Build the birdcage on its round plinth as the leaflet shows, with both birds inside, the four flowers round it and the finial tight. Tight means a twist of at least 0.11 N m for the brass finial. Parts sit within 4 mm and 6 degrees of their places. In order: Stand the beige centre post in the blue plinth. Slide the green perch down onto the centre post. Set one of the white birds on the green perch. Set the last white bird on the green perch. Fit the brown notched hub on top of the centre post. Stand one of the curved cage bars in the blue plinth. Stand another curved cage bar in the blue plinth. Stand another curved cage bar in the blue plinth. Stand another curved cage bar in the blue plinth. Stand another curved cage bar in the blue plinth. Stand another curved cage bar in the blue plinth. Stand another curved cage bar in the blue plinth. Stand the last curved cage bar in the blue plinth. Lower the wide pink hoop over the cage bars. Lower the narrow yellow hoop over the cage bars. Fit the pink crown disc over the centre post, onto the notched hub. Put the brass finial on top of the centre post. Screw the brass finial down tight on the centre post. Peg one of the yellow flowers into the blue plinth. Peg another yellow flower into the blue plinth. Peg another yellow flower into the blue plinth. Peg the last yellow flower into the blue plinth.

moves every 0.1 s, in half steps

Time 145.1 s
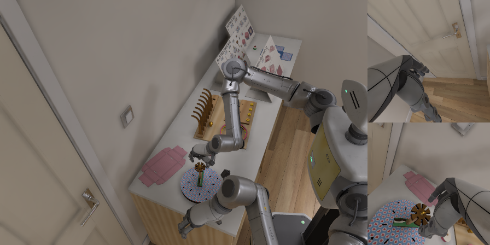C546 R499777445500600500415500553042t512510634i516590635m507547580r490543571e546687509 L498723345500600500597500523104t509510633i525388635m506387635r489387631e554693269

R513488583t500499500i500498500
R516492601t501502500i500495500e560488573
R517496607t501506500i500492500e566486571
R513496591500506500500t502509500i500490500
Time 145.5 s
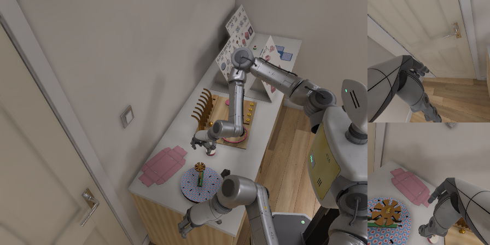C546 R501775466500600499415500553038t512512634i516586635m507547580r490543572e559683524 L498722345500600500597500523104t509510633i525388635m506387635r489387631e554692269

R510498575500516500500t502508500i500489500
R510498571500526500500t501508500i500489500
R510496577500532500500t501507500i500489500e530490522
R513496583500536500500t502508500i500494500
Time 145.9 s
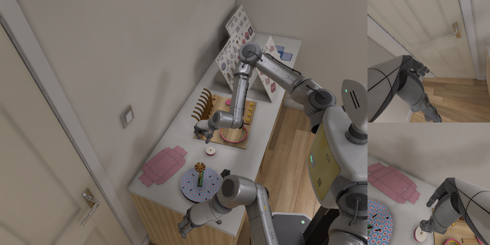C546 R503775481500600499423500564023t514521634i517574636m507547580r490543572e568682532 L498722345500600500597500523104t509510633i525388635m506387635r489387631e554693269

R513496585500538500500t501509500i500494500
R513496587502538500500t502510500
R513496587502538500500t500503499i501493498m500500499r500500499
R513496585500538500500t500499500i500499500m500499500r499500500e523496514
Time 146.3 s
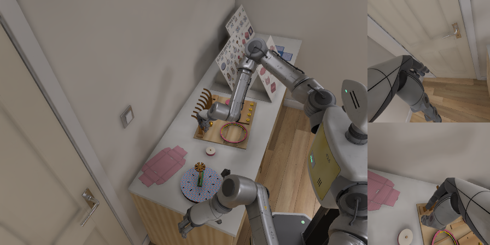C546 R506775503499600499448501585008t516533634i517566635m507547580r490543571e576682537 L498722345500600500597500523104t509510633i525388635m506387635r489387631e554693269

R511496587502538500500t500501500e521492512
R513496587502538500500t500502500i499500500e517496509
R513496585502538500500t501510498i501491497m500500498r500500498e517498509
R513496585502536500500t500502500i500501500m500501500r501500500e515496507
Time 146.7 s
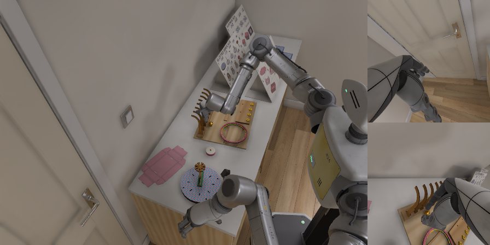C546 R508774522499600499475501597004t516534634i517563635m507547580r489543571e581680540 L498722345500600500597500523104t509510633i525388635m506387635r489387631e554693269

R513496585502536502500t500502500i500499500
R513496587502538502500t500505499i501496499m500500498r500500498
R513496585500538500500t500499501i500503501m500500501r500500501
R511494585500538500500r500500501
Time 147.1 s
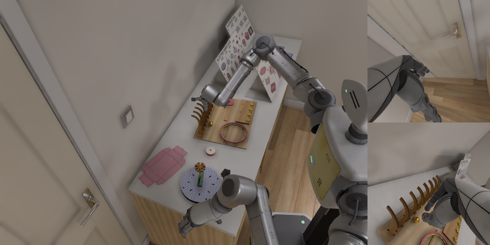C546 R511774542498600499504501600000t517539633i518560634m507547579r489543570e585680542 L498722345500600500597500523104t509510633i525388635m506387635r489387631e554693269

R513496583502536500500e494504498
R512496575502532500500i499502500e492502497
R510496567502526500500
R512496575502518500500
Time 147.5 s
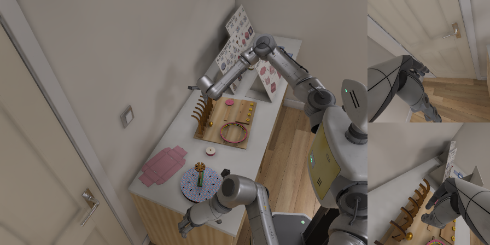C546 R513774559498600500528501596005t516535635i517566635m507547581r489543572e586681543 L498722345500600500597500523104t509510633i525388635m506387635r489387631e554693269

R513494587
R513496591502502502500
R513498589e500506502
R512498575e496506500
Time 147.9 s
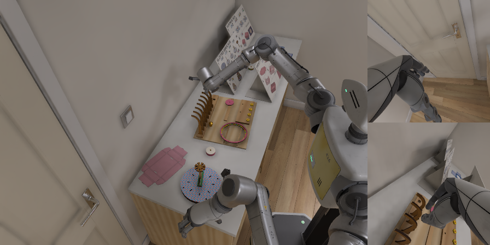C546 R515774577498600500532501595005t516535635i517566635m507547581r489543572e588682544 L498722345500600500597500523104t509510633i525388635m506387635r489387631e554693269

R509500559
R507504542
R506508526
R503504510
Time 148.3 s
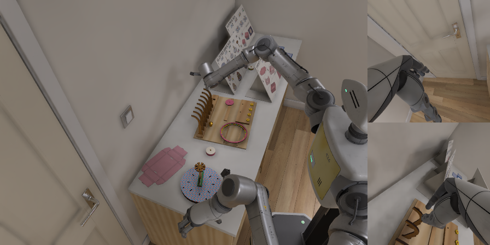C546 R517775589498600500532501595005t516535635i517566635m507547581r489543572e588684544 L498722345500600500597500523104t509510633i525388635m506387635r489387631e554693269

hold
hold
hold
hold
R502496496
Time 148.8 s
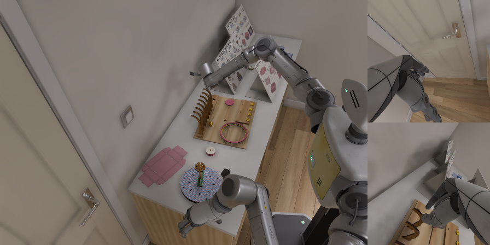C546 R517775590498600501532500595005t516535635i517566635m507547581r489543572e588685544 L498722345500600500597500523104t509510633i525388635m506387635r489387631e554693269

R502496494
hold
hold
R504506498
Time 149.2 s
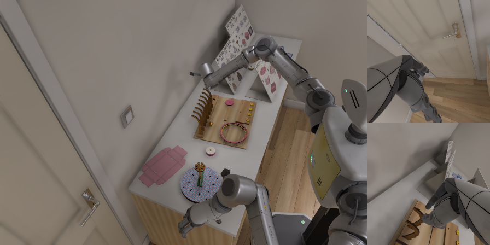C546 R517775589498600501532500595005t516535635i517566635m507547581r489543572e589684544 L498722345500600500597500523104t509510633i525388635m506387635r489387631e554693269

R502516498
R502522498
R500524496
R502522496
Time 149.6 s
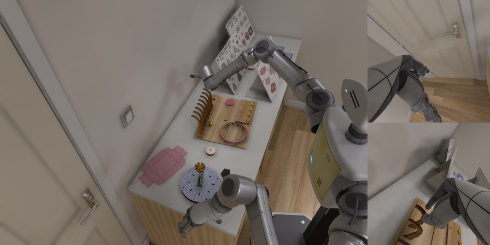C546 R517780589498600501532500595005t516535635i517566635m507547581r489543572e587687544 L498722345500600500597500523104t509510633i525388635m506387635r489387631e554693269

R504514498
R502504498
hold
hold
Rt500503500i500499500
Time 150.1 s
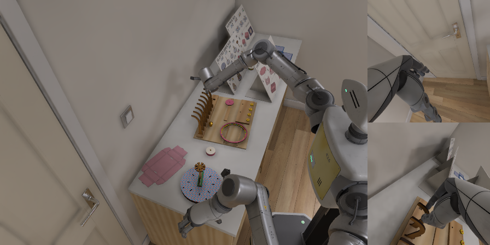C546 R516783589498600501532500595005t516535635i517566635m507547581r489543572e586688544 L498722345500600500597500523104t509510633i525388635m506387635r489387631e554693269

Rt501506500i500496500
Rt501506500
Rt501506500i501495500
Rt501505500i501495500
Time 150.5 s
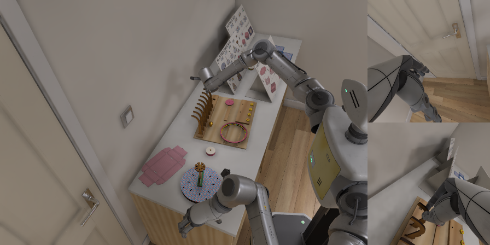C546 R516783589498600501532500595000t517541635i517562635m507547581r489543572e586688544 L498722345500600500597500523104t509510633i525388635m506387635r489387631e554693269

Rt501505500i501495500
Rt500505498i500496498m500500499
R504498498t501515494i502486494m500500497r500500497
Rt503525488i505477488m500500496
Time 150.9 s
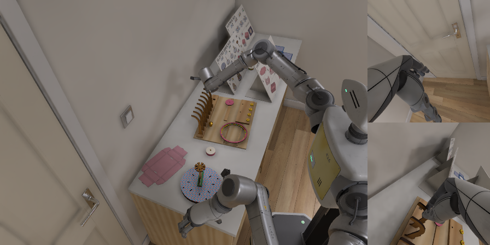C546 R517783589498600501532500595000t517544634i517560635m507547580r489543571e586688544 L498722345500600500597500523104t509510633i525388635m506387635r489387631e554693269

Rt503527487i505474487r500500497
Rt503526487m500500497r500500497
Rt503526488m500500497r500500497
R502496498t503526488m500500497r500500497
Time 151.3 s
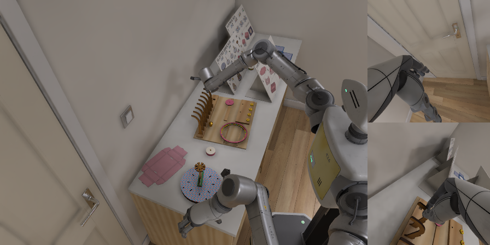C546 R517783589498600501532500595000t518545634i518559635m507548575r489543566e586688544 L498722345500600500597500523104t509510633i525388635m506387635r489387631e554693269

R502490498t503526488m500500497r500500497
R502482498t503526488m500500497r500501497
R502478498t503526488m500500497r500501497
R502476498t503526488m500500497
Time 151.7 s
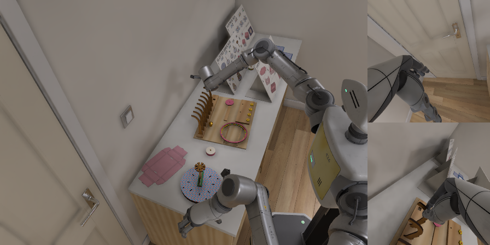C546 R517780589498600501532500595000t518545634i518559635m507548571r489544562e587687544 L498722345500600500597500523104t509510633i525388635m506387635r489387631e554693269

R502478498t503526488m500500497r500501498
R502482496t503526488m500501497
R502488496t503526488r500501499
Rt503526488r500502499
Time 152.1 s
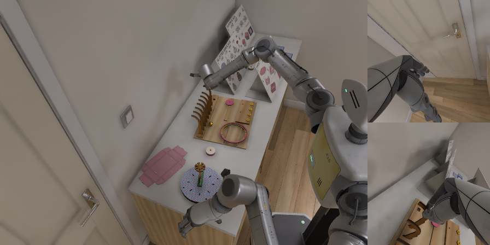C546 R516777589498600501532500595000t518545634i518559635m507549568r489546561e588686545 L498722345500600500597500523104t509510633i525388635m506387635r489387631e554693269

Rt503526488
Rt503526488
R504494498t503526488
R504480498t503526488
R502464498t503526488
R502450498500494500500t503526488e506478500
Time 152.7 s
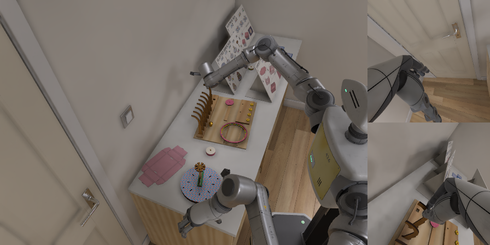C546 R517773589498600501532500595000t518545634i518559635m507549568r489547560e590684545 L498722346500600500597500523104t509510633i525388635m506387635r489387631e554693269

R502440498500486500500t503526488e514470501
R502424498500478500500t503526488
R502412498500470500500t503526488
R504404498502466500500t503526488
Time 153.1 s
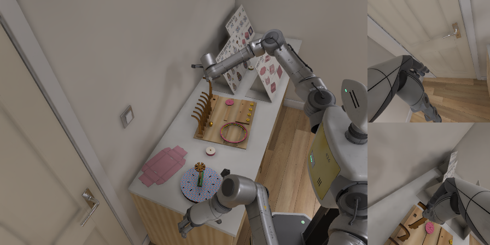C546 R516760589498600501519500598000t518545634i518559635m507549568r489547560e598677546 L498722345500600500597500523104t509510633i525388635m506387635r489387631e554693269

R502402496500464502500t503526488
R491402487500464502500t503526488
R478410476500464502500t503526488
R461428459500464500500t503526488
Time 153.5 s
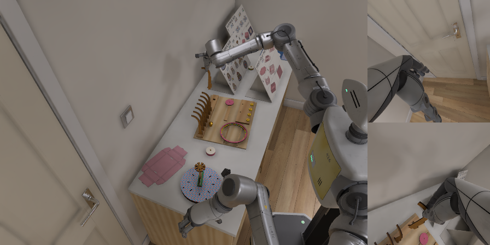C546 R514737587497600500488499599000t518545634i518559635m507549568r489547560e608672547 L498722345500600500597500523104t509510633i525388635m506387635r489387631e554693269

R445448444500464500500t503526488
R434474435500464502500t503526488e467490489
R432496433500464502500t503526488e463496489
R432506431500464502500t503526488e457498487
